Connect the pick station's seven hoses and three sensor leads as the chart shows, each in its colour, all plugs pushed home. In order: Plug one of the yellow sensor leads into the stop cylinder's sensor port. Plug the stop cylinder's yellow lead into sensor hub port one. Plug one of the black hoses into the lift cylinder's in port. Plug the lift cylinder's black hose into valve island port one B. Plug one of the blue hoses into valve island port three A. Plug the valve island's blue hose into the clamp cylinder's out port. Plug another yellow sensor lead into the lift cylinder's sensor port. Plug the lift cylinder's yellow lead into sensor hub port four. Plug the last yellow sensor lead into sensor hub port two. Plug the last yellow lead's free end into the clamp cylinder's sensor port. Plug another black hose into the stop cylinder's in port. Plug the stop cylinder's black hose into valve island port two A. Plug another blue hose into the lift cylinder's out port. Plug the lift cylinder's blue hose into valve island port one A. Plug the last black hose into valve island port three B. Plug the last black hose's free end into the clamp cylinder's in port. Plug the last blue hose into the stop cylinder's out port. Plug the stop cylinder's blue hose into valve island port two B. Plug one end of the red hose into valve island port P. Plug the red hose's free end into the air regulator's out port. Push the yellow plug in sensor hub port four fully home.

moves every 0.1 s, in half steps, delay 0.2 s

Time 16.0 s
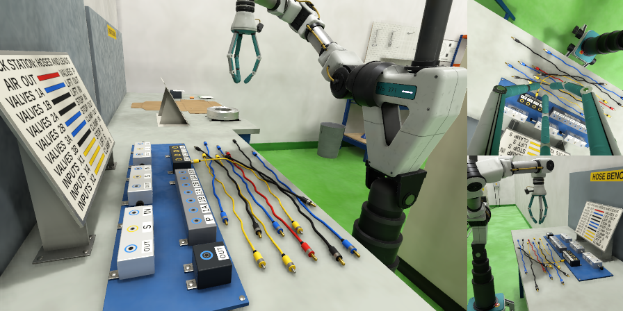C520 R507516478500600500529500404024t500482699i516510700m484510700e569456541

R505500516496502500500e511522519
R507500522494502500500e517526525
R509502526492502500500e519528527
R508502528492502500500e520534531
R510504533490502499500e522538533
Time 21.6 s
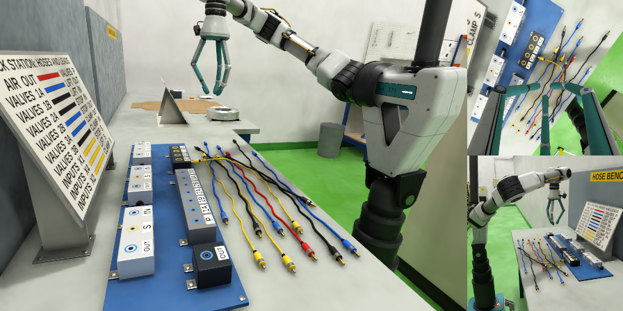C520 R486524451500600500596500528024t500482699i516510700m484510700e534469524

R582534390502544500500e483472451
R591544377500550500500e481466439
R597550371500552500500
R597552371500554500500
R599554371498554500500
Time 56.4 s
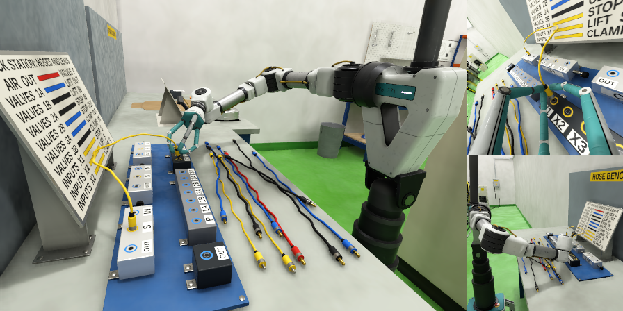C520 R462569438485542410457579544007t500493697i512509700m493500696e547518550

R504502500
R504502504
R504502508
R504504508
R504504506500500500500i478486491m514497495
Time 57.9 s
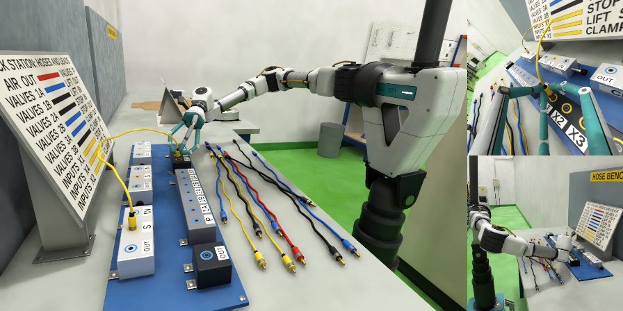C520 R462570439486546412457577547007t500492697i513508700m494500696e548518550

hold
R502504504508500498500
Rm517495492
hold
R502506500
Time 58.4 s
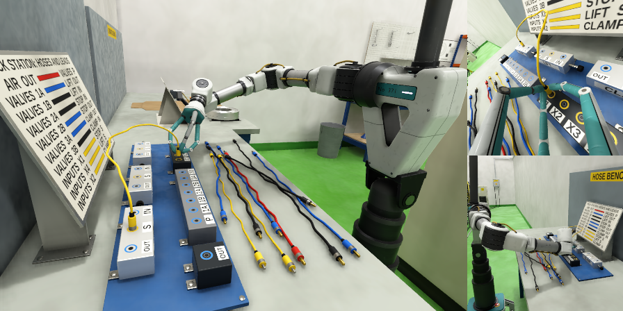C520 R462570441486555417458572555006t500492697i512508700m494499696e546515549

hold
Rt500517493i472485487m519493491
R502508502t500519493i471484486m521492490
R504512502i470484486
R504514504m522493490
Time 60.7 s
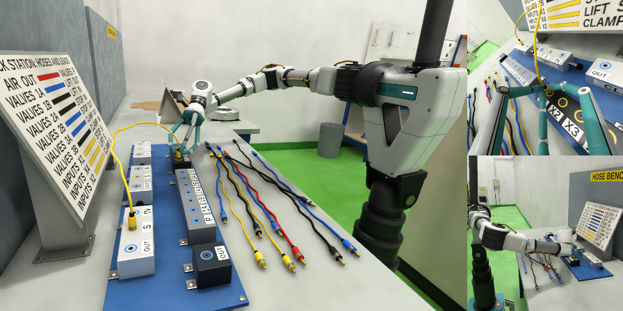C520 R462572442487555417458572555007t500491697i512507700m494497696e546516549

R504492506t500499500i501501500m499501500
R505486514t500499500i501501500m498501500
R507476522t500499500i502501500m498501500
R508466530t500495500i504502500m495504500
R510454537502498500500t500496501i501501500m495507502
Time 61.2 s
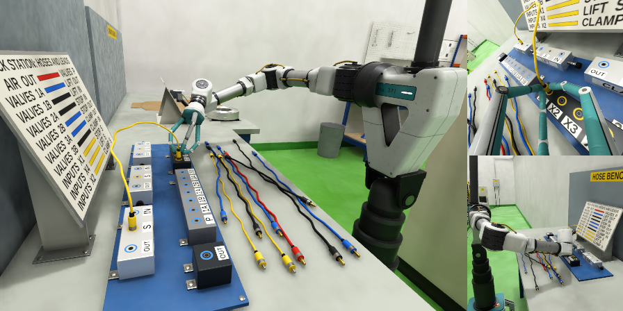C520 R462571443487556418459572556010t500488698i513508700m493498697e547515550

R508438534504492500500t500497501i500500499m495508502
R506420532510486501500t500498501m496506502
R506396534516470503500m497504501e477468485
R506380544524456505500
R509396561534440510500
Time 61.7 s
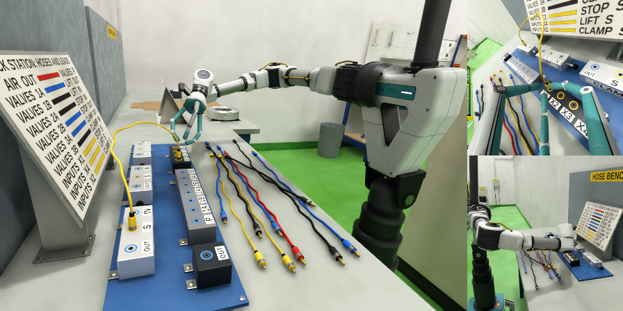C520 R463562450489557419457571556021t500483699i515509699m486507699e550513552

R512428575541428512500
R516462581545420516500
R520478583545418518500
R524488581545418522500e454456453
R528492582545420526500e474456469
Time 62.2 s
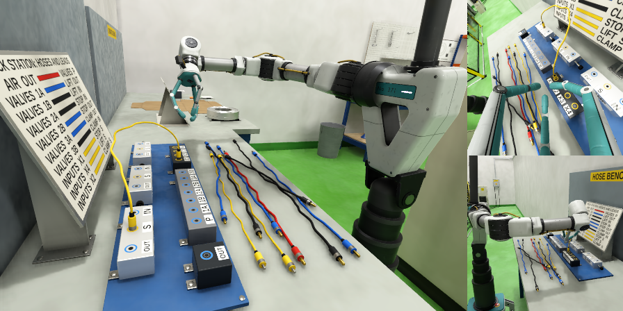C520 R467546463514574434432555548023t500482699i515509699m484509699e540505544

R530496582544422530500
R532504582542424534500
R534534582538428536500
R536570580532432538500
R534604574528440536500
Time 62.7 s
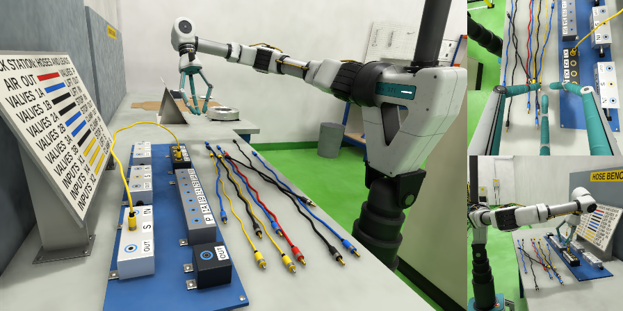C520 R472546482524593471406529515023t500482699i515509699m484509699e535497539

R532622568522446535500
R527620554516458529500
R522608539511468523500
R517586523507480514500
R511564513504488508500
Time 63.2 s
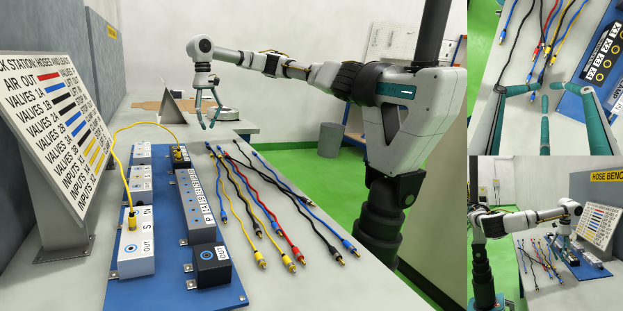C520 R477566499507600496403506478023t500482699i515509699m484509699e547504549

R506538506
hold
hold
R504500498
R504498498
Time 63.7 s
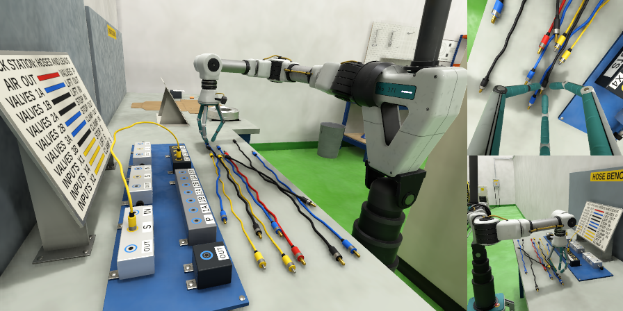C520 R479579502501600500405501469023t500482699i515509699m484509699e552508553

hold
R502498502494500498500
R502496506486500495500
R502496508
R502496506
R502496500496500500500
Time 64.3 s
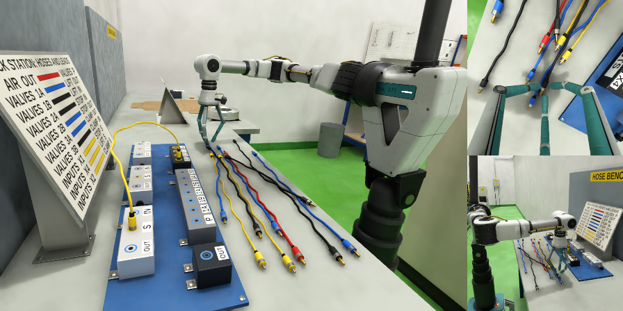C520 R479579503502600497405501469023t500482699i516509699m484509699e553508553

hold
hold
hold
hold
R502498500
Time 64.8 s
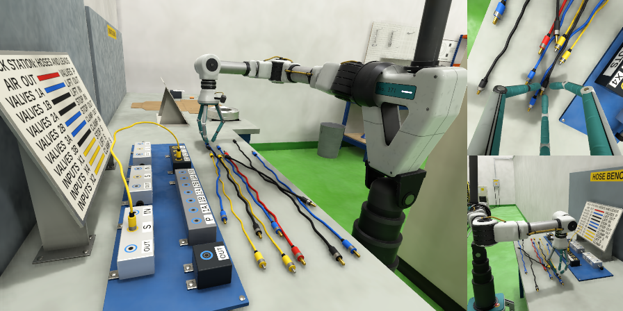C520 R479579503503600493405500469023t500482699i515509699m484509699e554508554

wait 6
R502506494502500502500t500497500i503501500m498502500
R502514492504500502500
R503524490
R503528490504498502500
R502528494
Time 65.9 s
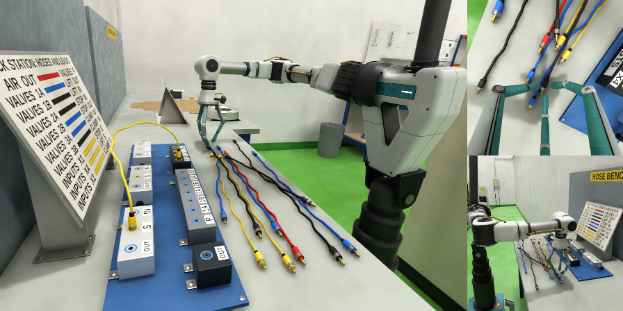C520 R479580503502600494405500469027t500480699i518510699m483510699e554509554

R502526496
R502520498
R502516498
hold
hold
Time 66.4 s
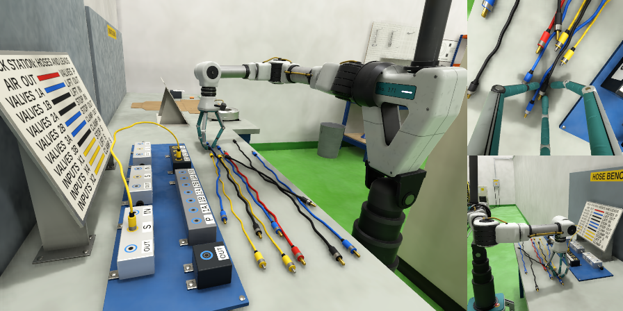C520 R478586502501600495405500469028t500479699i518510699m482511699e553509553

Rt500499501
Rm499500501
hold
hold
hold
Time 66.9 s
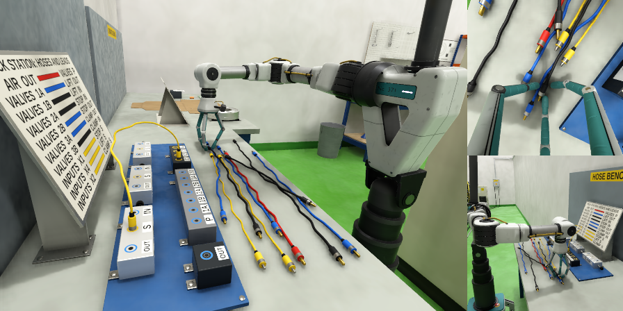C520 R478587502501600495405500469028t500480699i518510699m482510699e553509553

R502500498t500502501i498499501m502499501
Rt500504500i496498500m504498500
Rt500505500i496498500
Rt500506500i495498500m501500500
Rt500501500i496498500
Ri496498500
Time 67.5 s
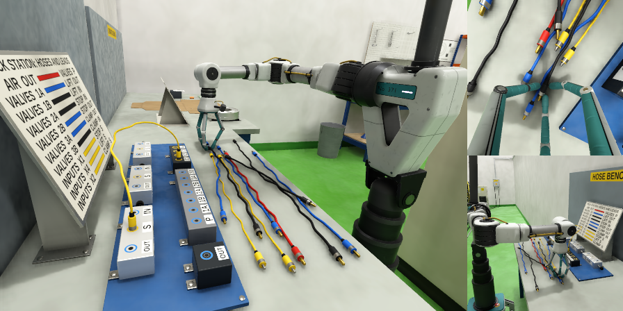C520 R478587502501600495405500469022t500482700i515508699m485510700e553509553

Ri495497500
hold
R504500500t500504499i496497498m504497499
Rt500511497i489493495m513493496
Rt500517494i482489491m520488492
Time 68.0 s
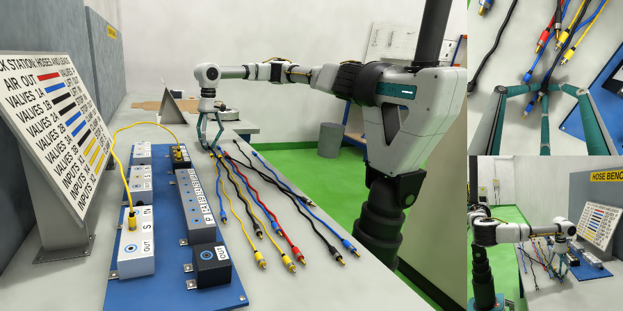C520 R478587502501600495405500469018t500483700i509506700m485509699e553509553

Rt500517494i482488491m518489492
R502498498502500500500t500513496i485490493
R504496494514500505500
R507496490528500509500
R507496486539500512500t500513496m514492495
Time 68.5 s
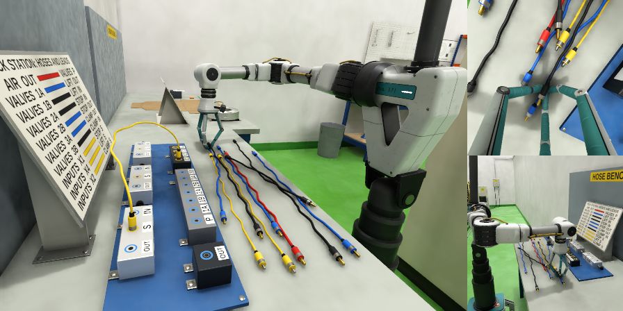C520 R478587502501600496405500469000t500491697i502503697m495503696e553509553

R507496486543500514500i485490493
R507496486545500514500m514492494
R507496486545500516500t500513495i484489492m515492493
R505498486545500516500
R505498486543500516500t500495502i505501503m500502503e448482459
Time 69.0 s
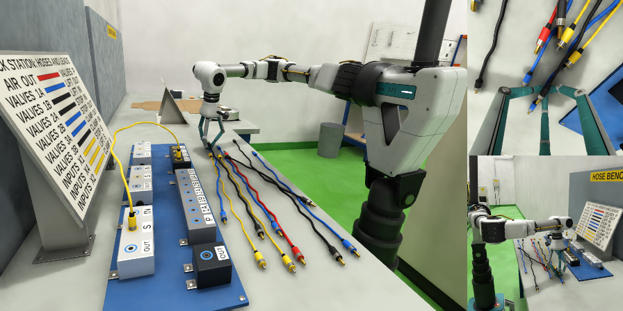C520 R479587502493597522405501469000t500492698i502503697m494502697e547507549

R505500488543500516500m500502503e443482449
R505498488543500516500i505501502m502501502
R507500488545500514500m505498500
R507500488543500514500m505497500
R504494492532500510500m505497500
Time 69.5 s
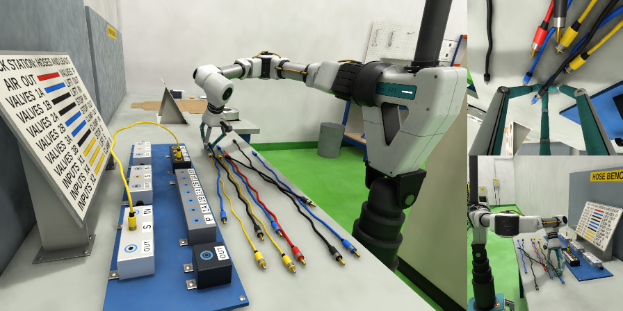C520 R478586501483585550405500469004t500487700i506503699m494503700e536504541

R504482494516500507500t500502500i498499500m503499499
R502462500496500500500t500508497i490495496m510495495
R502446504480500495500t500510496i487493494m512493493
R500436506468500490500t500507498i490495496m510495496
R500438508467500488500m510495496
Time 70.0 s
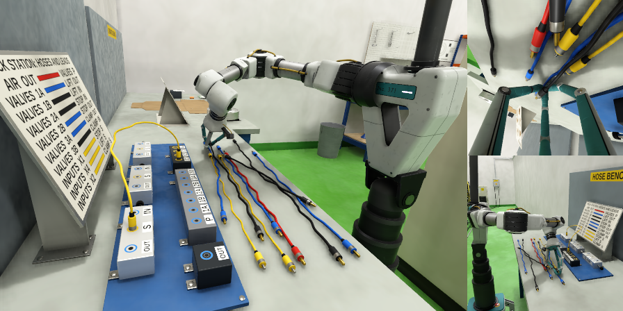C520 R479583501480576562405500469000t500490698i506502699m498501699e529502533

R500456504474500491500i490496496
Rt500497501i498501501m500501500
R500488498t500500501i497500499m504499498
Rt500507498i489495496m512494495
Rt500515494i481490491m519490490
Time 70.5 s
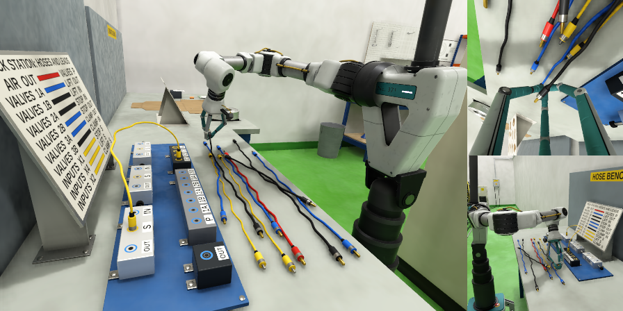C520 R479575501484587547405500469001t500490699i507503700m497501700e537501541

Rt500501500i499501500m501500500
Rt500502499i495499498m505498498
R502502500494500498500t500498500i500501499m500501499
R502506502484500495500t500488501i510507500m488507500
R502514508470500490500t500481501i518511500m480513500
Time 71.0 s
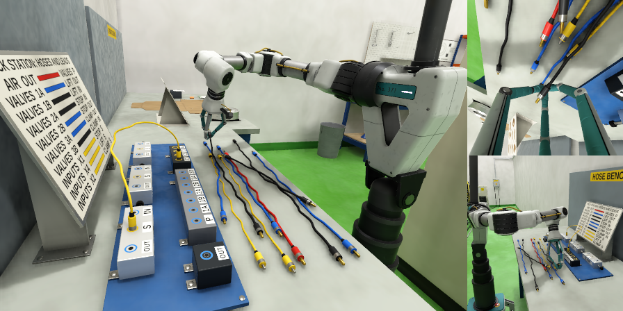C520 R478574501485587547405500469000t500491699i506503699m497501700e537501542

R501518510461502488500t500483500i517510500m481512500
R497522512455500486500t500492500i510506500
R497524512453500485500m496502500
R497522512451500483500
R497516512451500483500
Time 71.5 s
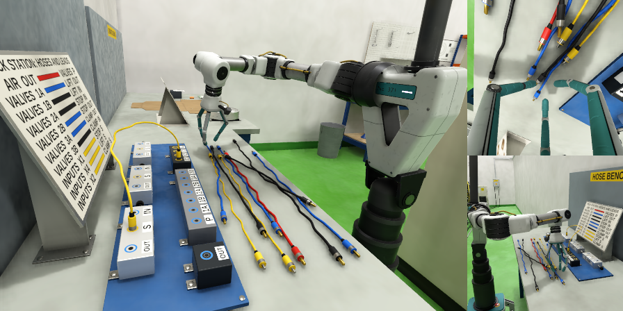C520 R479579502491596527405500469045t500471700i525515699m475515699e544504547

R497502510459500488500
R500488508468500490500
R500480504480500495500
R502480500
R502486498
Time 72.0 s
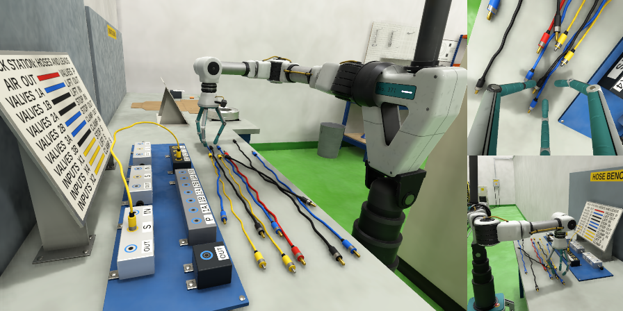C520 R478581502501600498405500469046t500471700i526515699m475515699e552508553

hold
hold
hold
R502496498506502502500t500503500i499499500m502499500
R502496496510504505500t500508500i494496500m507496500
Rt500506500i490494500m509495500
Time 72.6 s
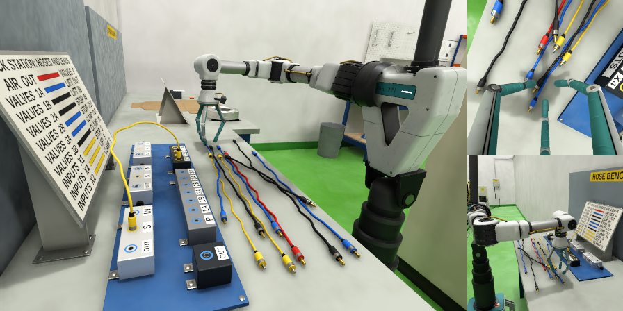C520 R478579502502600495405500469046t500471700i526515699m475515699e553508553

R504496496506502502500t500506500i496498500m504497500
Rt500504500i496498500m503498500
Rt500505499i496498499m505497499
Rt500501500i499499500m502499500
Ri500500501
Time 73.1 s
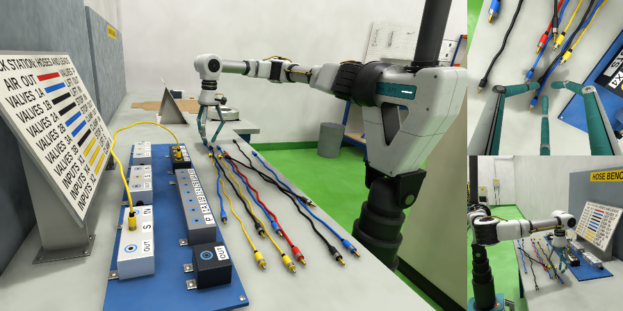C520 R478579502500600500404500471027t500481700i518510699m483510699e552508553

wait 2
R508504500500502500500
R512510503500506500500
R518518505500508498500
R518522507500510498500
R516524505
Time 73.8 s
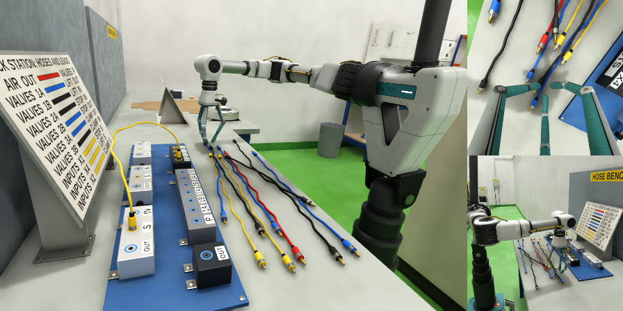C520 R479580502500600500404500471023t500482700i516509700m485509699e553508553

R512522503500506500500
R508518502
R506514500
hold
hold
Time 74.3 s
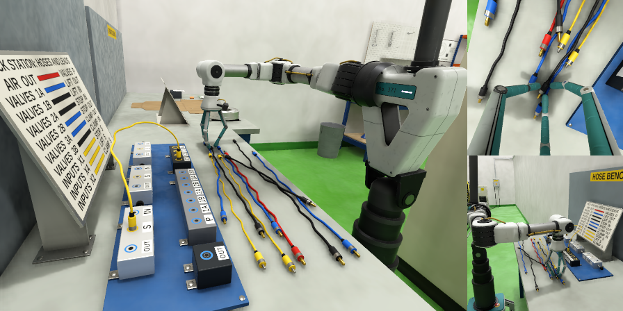C520 R481584503501600500403501476023t500482700i516509700m485509699e554510554

Rm499500501
Rt500506500i495497500m503498501
Rm504498500
Rt500506500i495497500m505497500
R502502500t500501500i493497499m506497499
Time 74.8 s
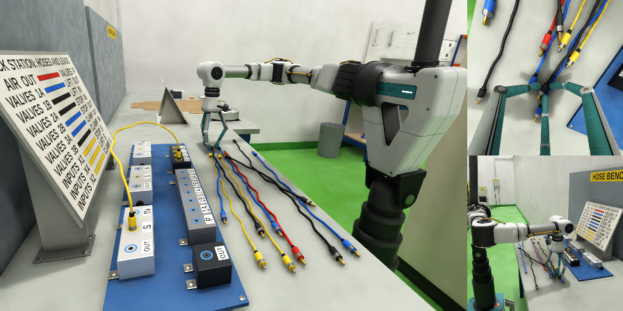C520 R481586503500600500403500477022t500483700i516509700m485509700e555510554

Ri493496499m502499499
Rt500504499i494497498m505498498
Rt500509497i489494495m511494496
Rt500509497i488494495m512494496
R502500496
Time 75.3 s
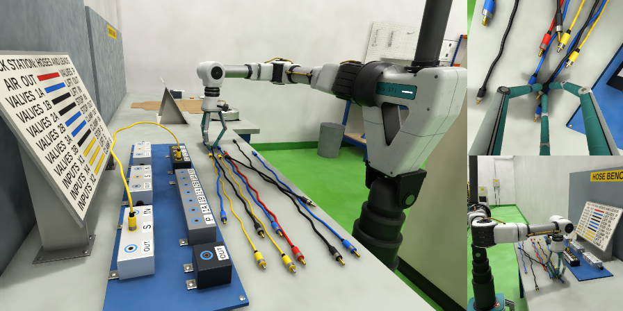C520 R481585503500600500403500477018t500487700i515508701m485508700e555510554

R501498484
R499496474
R498496466m504495498
R500496470
R501498480
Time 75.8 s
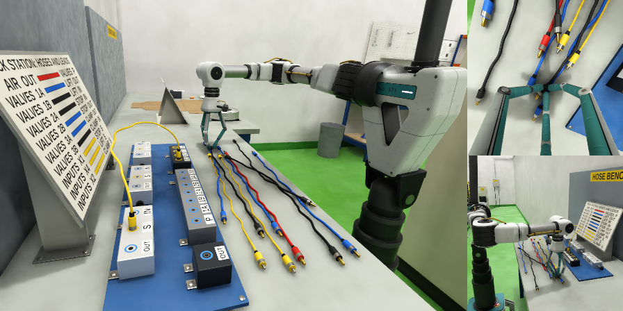C520 R481586502501600500403501477010t500489699i510508699m493507698e553510553

R503498490
hold
hold
hold
hold
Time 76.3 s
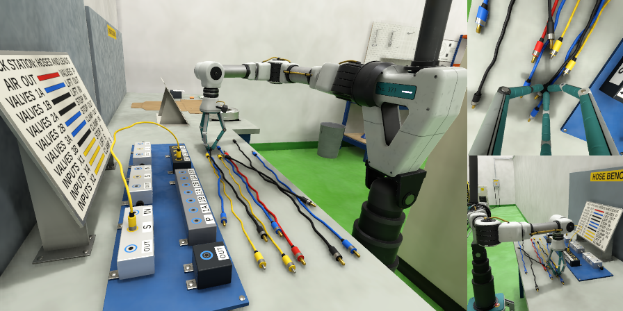C520 R481585498501600500403501476009t500489699i509508698m493507698e551509552

Rt500504499i497497499m502497499
Rt500501500i500499500m500499500
Rt500499500i501500500m499500500
Rt500498500i501501500m498501500
Rt500498500i502501500m497502500
Rt500498500i503501500m497502500
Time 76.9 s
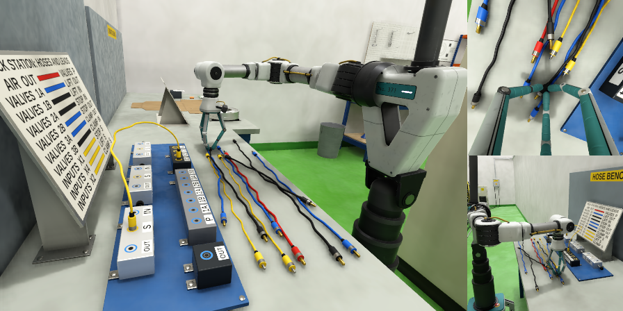C520 R481585498501600500403501476010t500488700i509508699m493507698e551509552

Rt500497500i503502500m497502500
Rt500497500i502501500
Rt500497500i502500500m497500501
Ri502499501m496500502
R502494498
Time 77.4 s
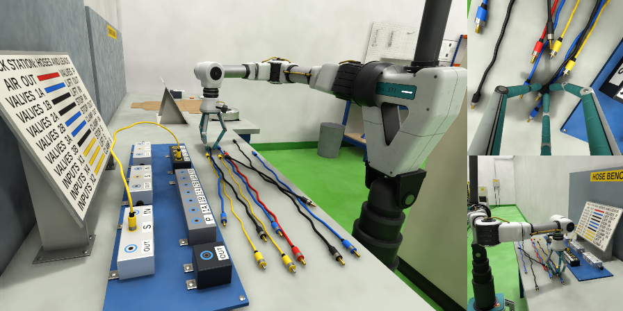C520 R481586498501600500403501476019t500483700i513510699m489509698e551509552

R502486498m497500501
R502478498m497500501
R502468498i501500500m498500500
R502468498
R502470500
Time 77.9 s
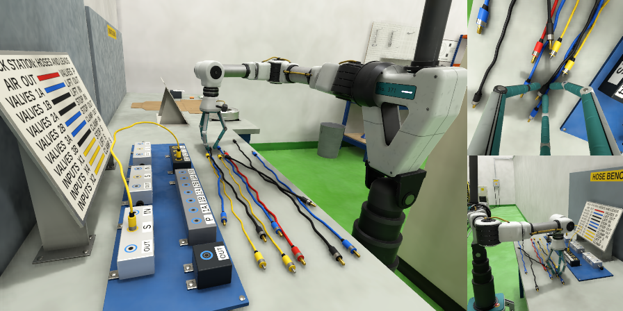C520 R481584498501600500403501476023t500482700i515509700m485509700e551509552

R502478500
R502486498
hold
hold
hold
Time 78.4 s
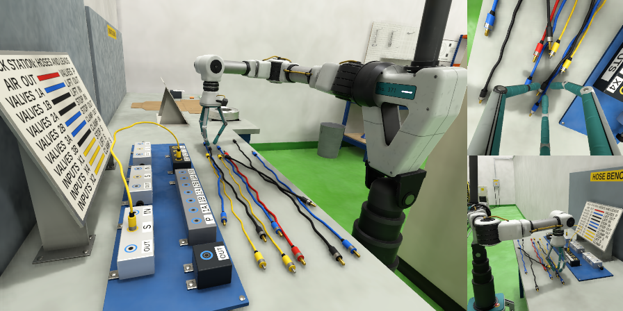C520 R481580498501600500403500476024t500482700i516509700m484509699e551508552

R502504502500504500500
R502510506500508502500
R502518508500512502500
R502522508502512502500
R502522506502510500500e500498502
R502520504
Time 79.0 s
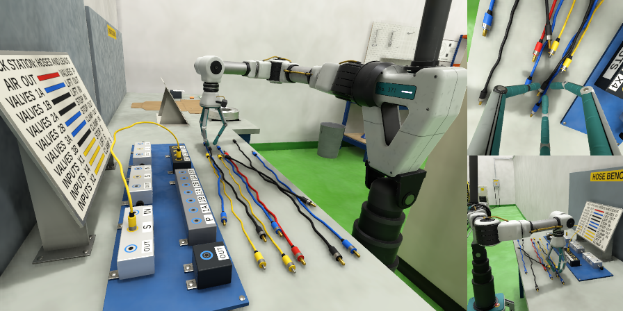C520 R481581499500600500402500480024t500482700i516509700m484509699e552509553

R502516502500504500500
R502512500
R502506498
hold
hold
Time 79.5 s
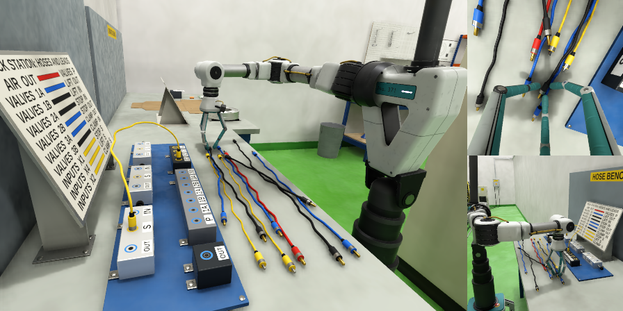C520 R480585500500600500401500484024t500482700i516509700m484509699e552509553

Rt500505500i495497500m504498501
hold
Rt500505500i495497500m504498500
Rt500500499i499499499m506497499
hold
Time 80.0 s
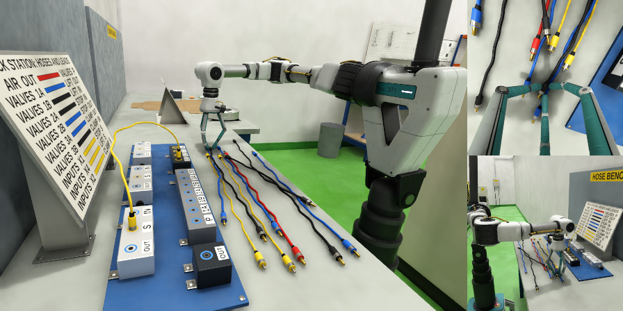C520 R480585500500600500401500485019t500485700i513508700m485509700e552509553

Rt500504499i495497498m505497498
Rt500510498i489493497m509495497
Rt500511497i488492496m511494496
R506498496i492494497m508494497
R514496493t500510497i492492496m508493496
